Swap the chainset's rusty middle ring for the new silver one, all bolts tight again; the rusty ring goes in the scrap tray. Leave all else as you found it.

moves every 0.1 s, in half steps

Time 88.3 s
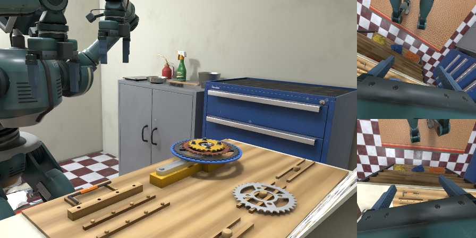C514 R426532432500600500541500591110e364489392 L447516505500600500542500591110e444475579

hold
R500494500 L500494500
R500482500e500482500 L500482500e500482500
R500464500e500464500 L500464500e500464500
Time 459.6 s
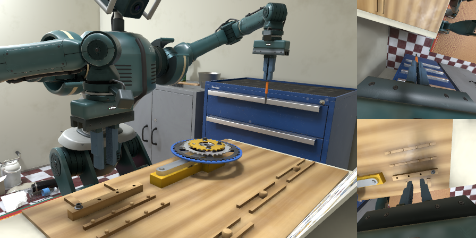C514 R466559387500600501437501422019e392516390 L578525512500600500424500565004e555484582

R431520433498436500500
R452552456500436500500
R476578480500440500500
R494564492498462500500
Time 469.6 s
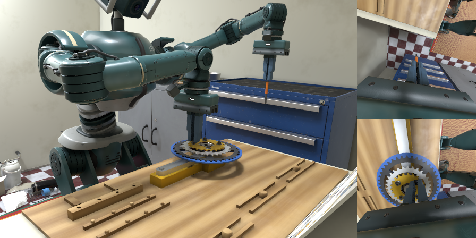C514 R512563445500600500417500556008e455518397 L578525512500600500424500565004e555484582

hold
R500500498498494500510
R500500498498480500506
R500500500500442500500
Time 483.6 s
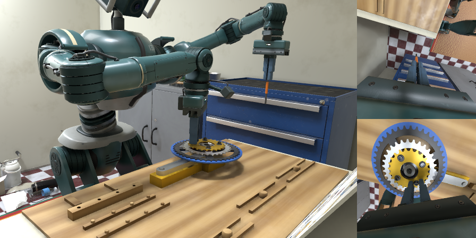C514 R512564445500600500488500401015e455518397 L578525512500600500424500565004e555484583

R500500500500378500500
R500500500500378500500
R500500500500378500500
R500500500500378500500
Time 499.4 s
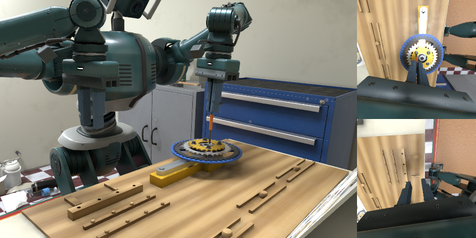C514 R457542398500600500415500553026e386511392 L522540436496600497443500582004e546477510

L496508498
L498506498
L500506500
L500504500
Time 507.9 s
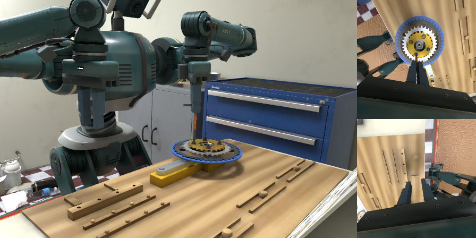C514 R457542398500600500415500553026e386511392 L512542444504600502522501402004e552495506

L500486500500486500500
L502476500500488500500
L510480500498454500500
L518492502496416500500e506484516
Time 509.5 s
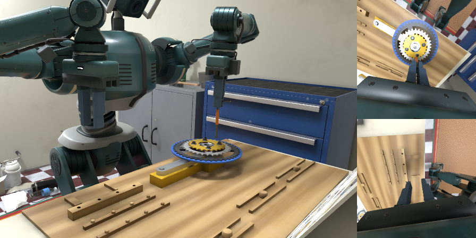C514 R457542398500600500415500553026e386511392 L528538446497600499534502594004e555484517

L524500502504388504500e498484514
L522500500504398504500e498484512
L514502500502434504500
L504504500
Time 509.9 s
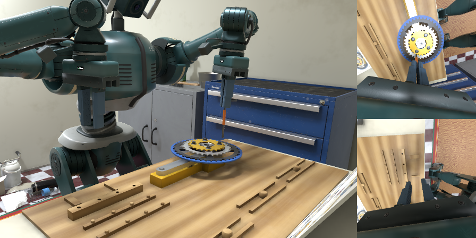C514 R457542398500600500415500553026e386511392 L532538446495600498467500594004e555481520

L498504502500496500500
L498502500
L500500500
hold
hold
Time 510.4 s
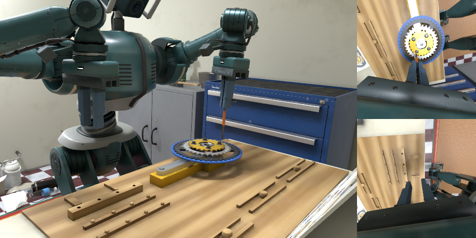C514 R457542398500600500415500553026e386511392 L532539446495600498465500594004e555481520

L498502500
L494504498
L492508496
L490508496
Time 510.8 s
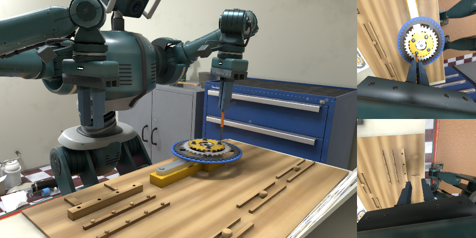C514 R457542398500600500415500553026e386511392 L531540445495600498465500594004e554481519

L494508498500502502500
L498506500
L500506500
L500506500
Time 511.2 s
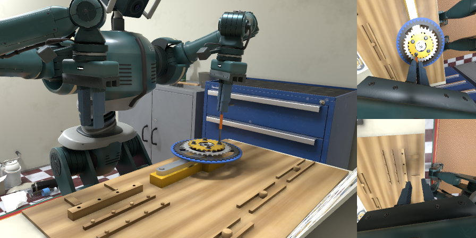C514 R457542398500600500415500553026e386511392 L530541445494600498466500594004e555482519

hold
hold
hold
L500500500500548500500
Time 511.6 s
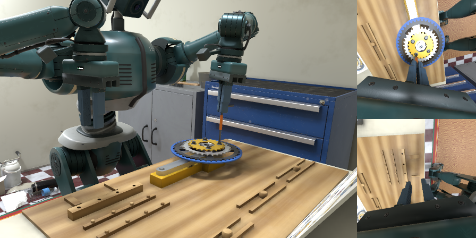C514 R457542398500600500415500553026e386511392 L530542445494600498468500595004e555482518

L500500500498596500500e504520490
L500500500500618500500
L500500500500620500500
L500502500500622500500e502520486
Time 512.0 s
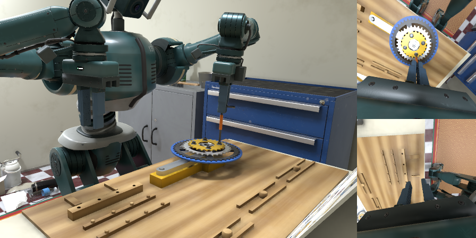C514 R457542398500600500415500553026e386511392 L530542445495600503550500586004e556487516

L502502500500620500500
L502500500500620500500
L502500500500620500500e500514492
L500500500500620500500
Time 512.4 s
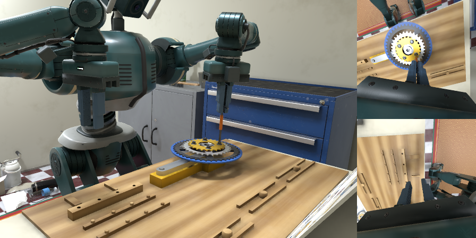C514 R457542398500600500415500553026e386511392 L530542445499600506598500518004e556491513

L500500500500616500500
L500500500500590500500e500508496
L500500500500562500500
L500500500500548498500
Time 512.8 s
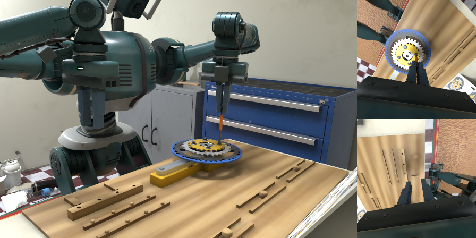C514 R457542398500600500415500553026e386511392 L530542445501600506593501464004e556493513

L502500500500544498500
L500500500500500500500
hold
hold
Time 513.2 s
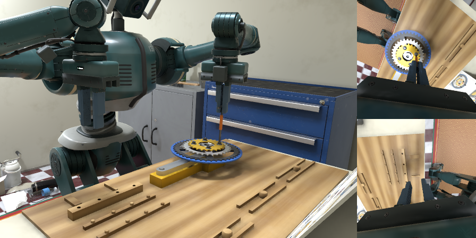C514 R457542398500600500415500553026e386511392 L530542445502600505590501456004e556494512

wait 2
L500500500500498500500
L500500500500490500500
R506498504502500500500 L500496500500484500500
R538492524512498496500 L500480500500486500500
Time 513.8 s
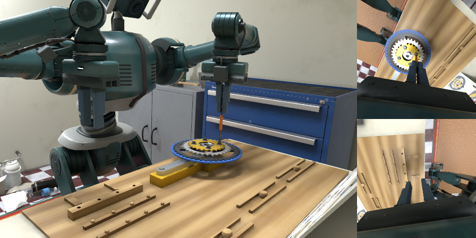C514 R457542399500600500415500553026e387511392 L530541445502600506593501462004e556493512

R572482547522494490500 L500466500496500500500
R589478559526492488500 L496470504482534506500e516494532
R593478561528494486500 L492484510466568510500e535514560
R593478561528494486500 L490490514456584510500e543532574
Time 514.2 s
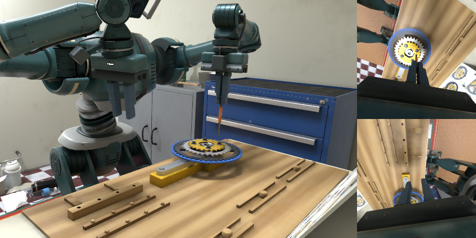C514 R474538410507598518413497549026e401510388 L529536446498600493582498443004e559493519

R593476559528494486500 L488490514452586504500e541542578
R593476559528494486500 L488490512450584498500e535544578
R591476559526494486500 L488490512448582490500
R591476559526494484500 L490488512444578483500
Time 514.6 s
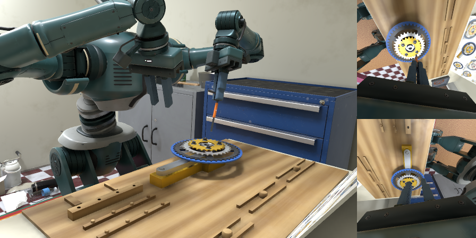C514 R494533422514592537410496544026e418510387 L527534449486592463534469411004e567502535

R591476557526496484500 L490486514442576477500
R591476559528496484500 L490486514440572471500
R587482561528494484500 L488486514442564469500
R571510567528494482500 L492492510462540480500
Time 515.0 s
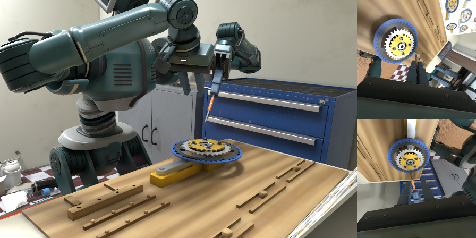C514 R513529435521580555408497540026e433512388 L524531451476574437481433428004e569513551

R553534566526496482500
R528530542516498488500
R510512516506500496500
hold
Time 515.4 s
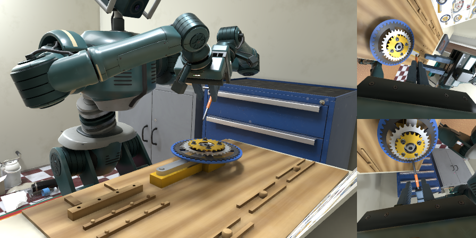C514 R520533444526571565407500538026e437519390 L524531452474571434474429434004e569514553

hold
hold
hold
R504512508
R508522516
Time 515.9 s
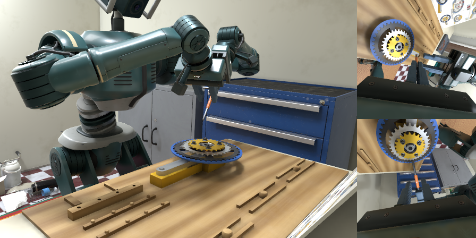C514 R520535445526571565407500538026e437519390 L524531452474571434474429434004e569514553

R510526520
R508524518
R506516512
hold
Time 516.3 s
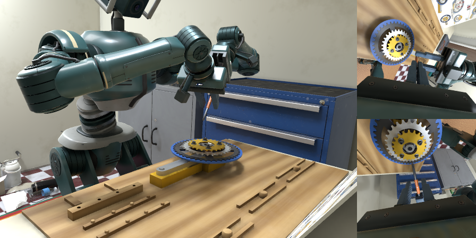C514 R522539448526571565407500538026e439521390 L524531452474571434474429434004e569514553

hold
hold
R500500500500500500474
hold
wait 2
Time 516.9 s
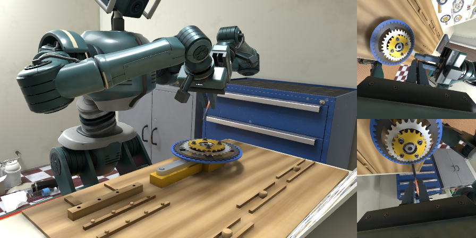C514 R522539448526571565407499538008e439521390 L524531452474571434474429434004e569514553

hold
L500500500500502500500
hold
hold
L500500500500502502526
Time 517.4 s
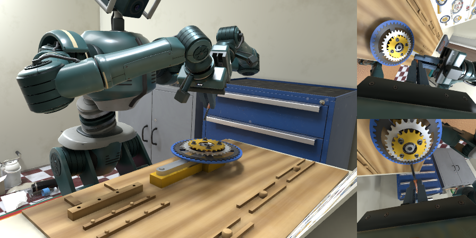C514 R522539448526571565408499539007e439521390 L524531452475571434474429434004e569514553

hold
hold
L498500500500500500500
hold
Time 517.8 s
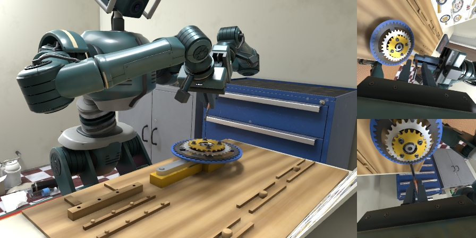C514 R522539448526571565407500538006e439521390 L524531452474570434474429435030e569514554

hold
L506486512
L514464534e496478534
R480506488490484488500 L531460554510492504500
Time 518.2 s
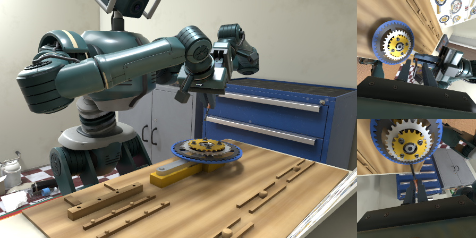C514 R522539448526571565407500538006e439521390 L525527455474570434474429435030e569513557

R448518464470456470500 L553480568530476512500
R425530443456436458500 L569498575542462516500
R415532437452426456500 L577502577546456516500
R415532437454420458500 L577502579546454514500
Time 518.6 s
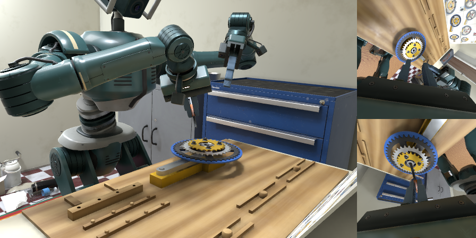C514 R508544438522580555405530495006e428523388 L538525470480583448498446416030e567509566

R415532437454418462500 L577504579546452512500e492480528
R415532437456416466500 L577504579544450508500e492480524
R415532437458412470500 L577502579542450504500e492480520
R417532437460410474500 L577500579540448502500
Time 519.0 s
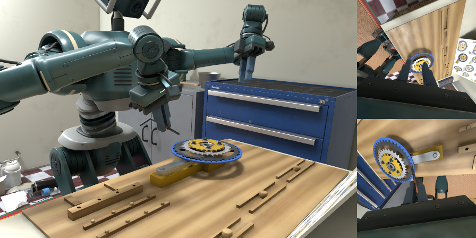C514 R491551425516590540437540433006e412524387 L554525486488594469532474409030e565505572

R417532437462410478500 L579500579540446498500
R415530437462408480500 L579500581540446494500
R415530435464406484500 L579500581538444492500e492480514
R419538439466404490500 L561500563530456492500e492478512
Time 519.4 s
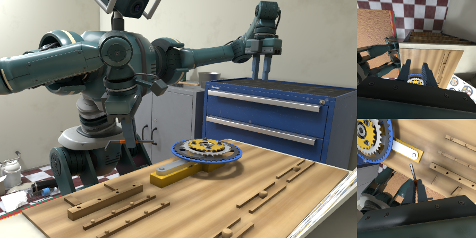C514 R473557412510597522499522403006e396523389 L570525503497600493564497424030e564502575

R425552443468402496500 L532500532516478494500
R430564447470400500500 L508500508
R438572451472402502500
R454564464478424504500 L500500500
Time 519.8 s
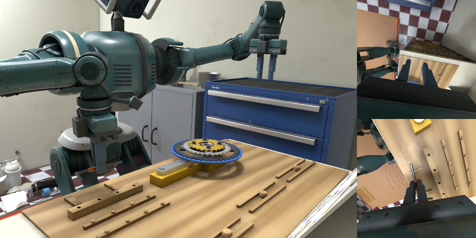C514 R458570401502600504565502424006e383522394 L574525507500600500572500430030e563500575

R478544482488462504500
R494524496496488502500
R500510500
hold
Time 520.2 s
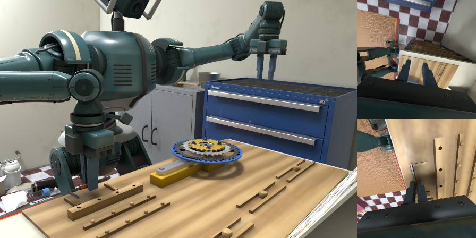C514 R455576398500600499577500436006e380523395 L574525507500600500571500430030e563500575

hold
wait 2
R500502500
R502506500
R502510500
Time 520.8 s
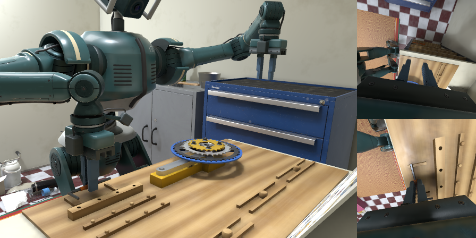C514 R455577398500600499577500436006e381523395 L574525507500600500571500430030e563500575

R502512500
R500510500
R500508500
R500506500
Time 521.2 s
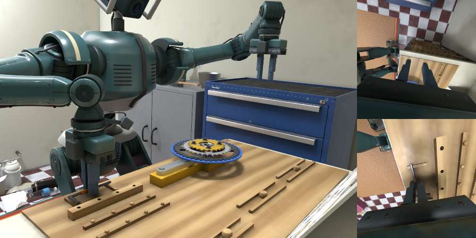C514 R455579398500600499577500436006e381524395 L574525507500600500571500430030e563500575

R500508500
R500508502e496494500
R500500500
hold
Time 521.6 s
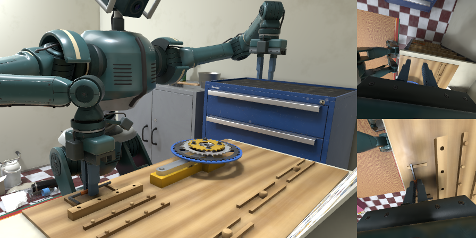C514 R455579398500600499577500436006e381523395 L574525507500600500571500430030e563500575

R500500500
hold
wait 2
R500500500500500500519
hold
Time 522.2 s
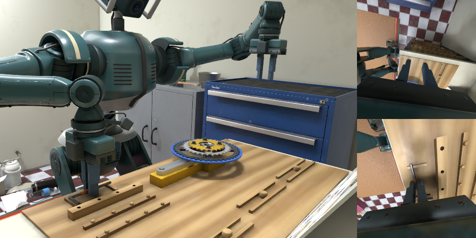C514 R455579398500600499577500436011e381523395 L574525507500600500571500430030e563500575

hold
hold
hold
hold
R500488500
